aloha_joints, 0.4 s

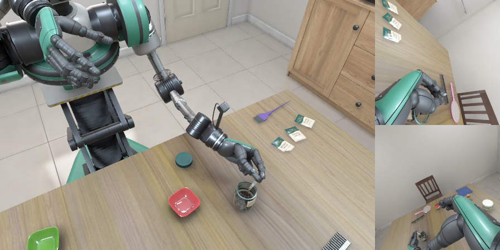R joints 109 33 -53 129 56 -99 136, 455 15 449, 44 73 -51, 85 -53 -2, 96, tips 15 -12 123, 21 106 124, 4 106 125, -13 107 122, -28 104 102. L joints 28 15 -9 100 -27 -52 151, 693 295 121, 98 -20 -6, -16 -91 39, 0, tips 15 -39 124, 24 -49 125, 7 -50 125, -10 -43 56, -22 -42 51. Torso joints 171. Camera 948 -73 737, -60 35 -72, 50 86 0
[0.481, 0.264, -0.163, 1.743, -0.477, -0.908, 2.628, 0.00, 0.015, -0.039, 0.124, 0.024, -0.049, 0.125, 0.007, -0.050, 0.125, -0.010, -0.043, 0.056, -0.022, -0.042, 0.051, 1.904, 0.585, -0.925, 2.248, 0.976, -1.727, 2.374, 1.00, 0.015, -0.012, 0.123, 0.021, 0.106, 0.124, 0.004, 0.106, 0.125, -0.013, 0.107, 0.122, -0.028, 0.104, 0.102, 0.171]

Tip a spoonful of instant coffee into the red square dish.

[0.523, 0.255, -0.096, 1.743, -0.205, -1.021, 2.594, 0.00, 0.021, -0.075, 0.104, 0.018, -0.031, 0.115, 0.004, -0.034, 0.115, -0.011, -0.042, 0.056, -0.021, -0.041, 0.052, 1.902, 0.586, -0.925, 2.249, 0.975, -1.726, 2.374, 1.00, 0.015, -0.012, 0.123, 0.021, 0.106, 0.124, 0.004, 0.106, 0.125, -0.013, 0.107, 0.122, -0.028, 0.104, 0.102, 0.171]
